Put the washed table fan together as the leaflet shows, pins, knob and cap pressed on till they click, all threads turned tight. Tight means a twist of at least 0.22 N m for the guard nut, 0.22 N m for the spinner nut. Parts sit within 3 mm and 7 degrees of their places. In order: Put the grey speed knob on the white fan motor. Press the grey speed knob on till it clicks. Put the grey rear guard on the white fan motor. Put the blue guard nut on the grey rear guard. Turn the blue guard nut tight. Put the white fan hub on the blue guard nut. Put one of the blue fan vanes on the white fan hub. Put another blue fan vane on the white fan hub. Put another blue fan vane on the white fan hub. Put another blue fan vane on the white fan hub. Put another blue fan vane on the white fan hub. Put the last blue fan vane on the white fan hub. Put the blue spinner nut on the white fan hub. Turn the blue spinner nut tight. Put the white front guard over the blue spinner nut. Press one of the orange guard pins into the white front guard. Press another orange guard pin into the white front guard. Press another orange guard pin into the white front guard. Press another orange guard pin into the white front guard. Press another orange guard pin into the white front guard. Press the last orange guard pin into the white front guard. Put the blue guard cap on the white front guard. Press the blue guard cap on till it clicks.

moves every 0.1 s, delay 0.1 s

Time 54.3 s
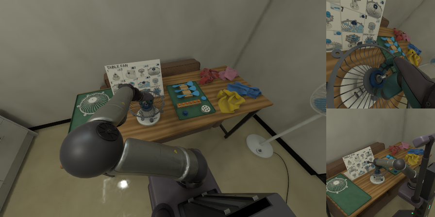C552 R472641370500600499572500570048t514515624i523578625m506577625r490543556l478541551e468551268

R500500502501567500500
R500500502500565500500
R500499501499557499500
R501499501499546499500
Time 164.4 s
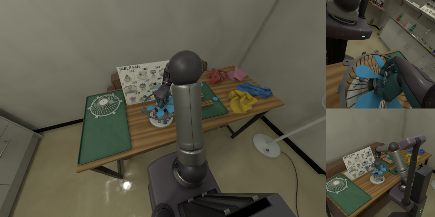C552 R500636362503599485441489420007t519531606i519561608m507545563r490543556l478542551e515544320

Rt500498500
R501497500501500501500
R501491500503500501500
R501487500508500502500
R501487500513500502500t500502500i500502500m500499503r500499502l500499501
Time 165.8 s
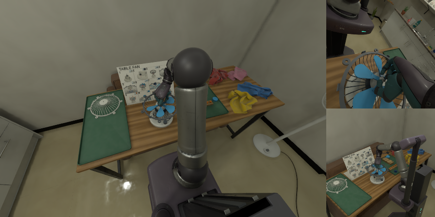C552 R500632364500600500441500419007t518531606i518563608m506543573r490541563l478539558e517538312

Ri501495500
Ri500497500
hold
Rt500501500
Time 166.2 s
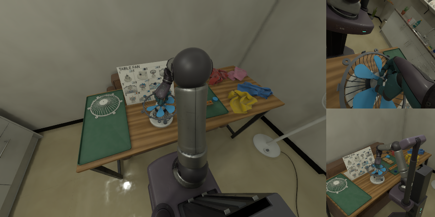C552 R500632364500600500441500419000t518536606i519557608m506544574r490540566l478539559e517538312

Rt500499500i500498499
Rt500502498i501495497m500500498r500500498l501500499
R501500499t500500499i500498499m500499500r499500500l501500500
R501502499t500503498i500497498m500500498r500500498l500500499
R501505499t499500501i499503501m500500501r500500501l500500501
R500506499t500500502
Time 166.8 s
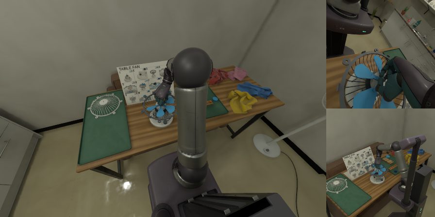C552 R500632364500600500441500419000t518537605i519554607m506543573r490540565l479539559e517538312

R500506499
R500505499t500500501i500501501
R501505499
R501505500
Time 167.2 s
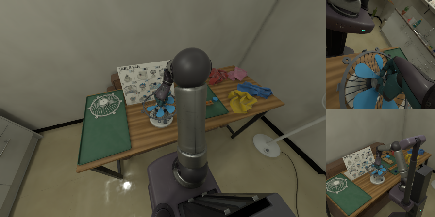C552 R500634363501600499441500419000t518537607i519556607m506544574r490540566l479539560e517539313

R501504500
hold
R501501499
hold
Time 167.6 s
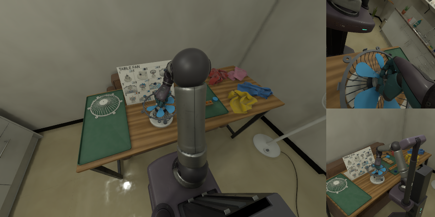C552 R500636364500600500441500419000t517538607i519556608m506544574r490540566l479539560e517539313

hold
R501498499t500499500i499502501
R502487500501501500500t500492500i498510501
R505476504501503501500i498512500
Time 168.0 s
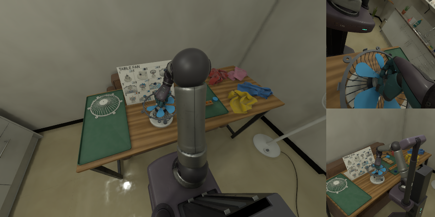C552 R500636364501600500441500419000t517537607i519557608m506544574r490540566l479539560e517539313

R516473517500512501500i499507500
R528479532499523501500i500501500
R539491544499532501500i500498500
R544501549499537501500e513514525
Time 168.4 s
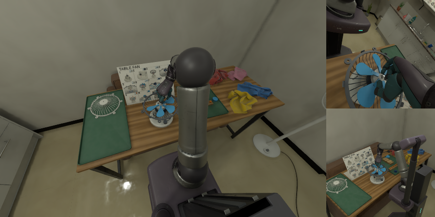C552 R505628369500600500431500427010t517530607i517566608m506544574r490540566l479539560e520539313

R545509549500539501500
R545513549500540501500
R544516549500540501500
R544517549500540501500
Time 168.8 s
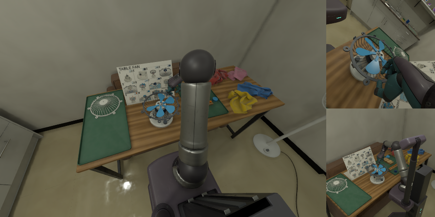C552 R520630386498600499406498465010t517529607i517565608m506544574r490540566l479539560e525544322

R544519548501539501500
R543520548501539501500e516521522
R543521547502538501500e514521521
R542522548502538501500
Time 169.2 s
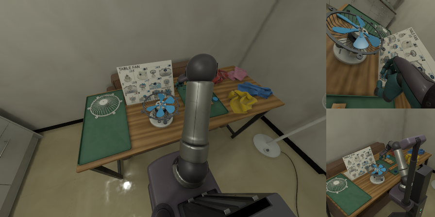C552 R537637406496600500402496519010t517529607i517565608m506544574r490540566l479539560e532553333

R542523547502538501500
R542524547501538501500
R541524547502537501500
R541524547502536500500
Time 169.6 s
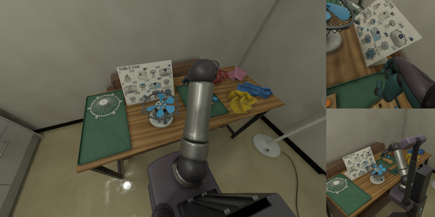C552 R550644421495600502417495556010t517529607i517565608m506544574r490540566l479539560e536559338

R541524547502534500500
R540525546502533500500e506536522
R539525546502531500500
R536525543502527500500
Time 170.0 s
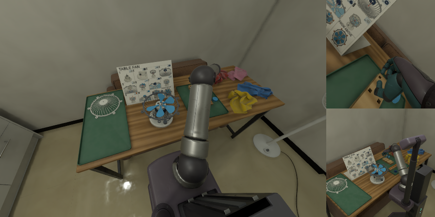C552 R565653437496600505447494585010t517529607i517565608m506544574r490540566l479539560e540570345

R530521536502520499500
R523517527502513499500
R513509516501507499500
R506504507
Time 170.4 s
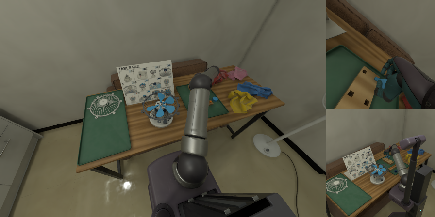C552 R576661451497600507471493596010t517529607i517565608m506544574r490540566l479539560e544584351

hold
hold
R499499499
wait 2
R498499499
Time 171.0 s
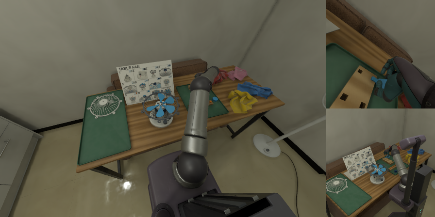C552 R578662453498600507474492596010t517529607i517565608m506544574r490540566l479539560e545587352

R498498499
hold
hold
R499499498
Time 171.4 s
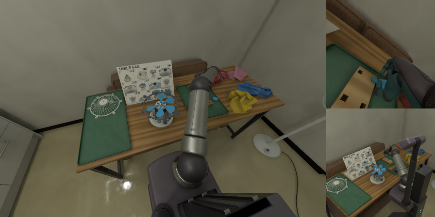C552 R577662453498600507474492596010t517529607i517565608m506544574r490540566l479539560e545587352

hold
hold
R499508498
R499516498
R499521498
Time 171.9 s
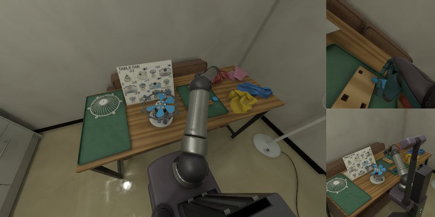C552 R577662453498600508474492596010t517529607i517565608m506544574r490540566l479539560e544586352

R500518498
R500511498
hold
R499501499
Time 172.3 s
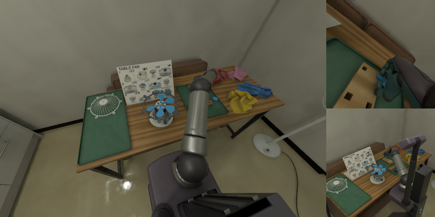C552 R577669453498600507474492596009t517530606i517565608m506544574r490540566l479539560e545589352

hold
hold
Rt500504501i501495500
hold
Ri501495500
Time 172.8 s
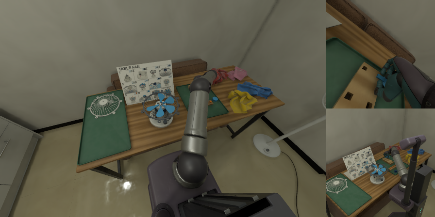C552 R577669453498600507474492596007t517531606i518563608m506544574r490540566l479539560e545589353

Rt500502500i500495500
Ri500495500
Rt500498500i500499499
Rt501500499i501497498m500500499r500500499l500500499
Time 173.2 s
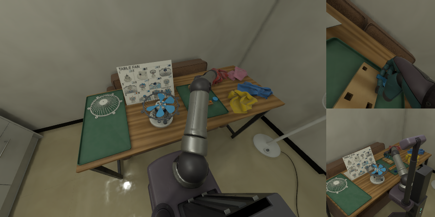C552 R577669453498600507474492596002t517534606i518558609m506544574r490540566l479539560e545589352

Rt501504498i501495497m500500497r500500497l500500497
Rt501506497i501493496l501500497
Ri501494497m500500497r500500497
Rt501507498i502492497m500500497r500500497l501501498
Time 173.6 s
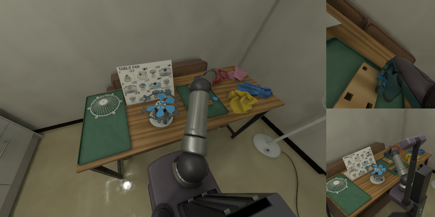C552 R577669453498600507474492596001t518534605i518557607m506544571r490540563l479539557e545589352

Rm500500497l501500498
R500495499i501492496m500500497r500500497l500500498
R500487499m500500497r500500497l500500498
R498475497500499500500
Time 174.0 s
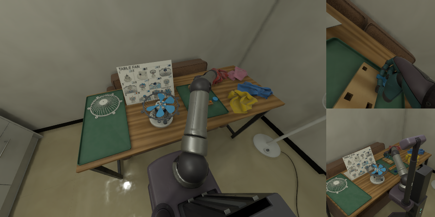C552 R577669453498600507474493596001t518534606i519557608m506544568r490540560l479540555e545589352

R493463493500497500500m500500497r500501497l500501498e490478494
R484456485499490498500
R473456475498481497500
R463459466497473495500t500507496m500501498r499501499l500501499
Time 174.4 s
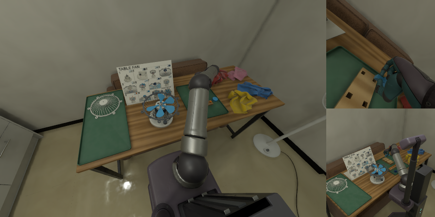C552 R574657450499600507467493594001t518534606i518557608m506544564r491541557l479541552e543583350

R458463460497468494500
R454466457497465494500
R453469456498463493500r500502499l500501499e480467480
R452472455498462493500e478469479
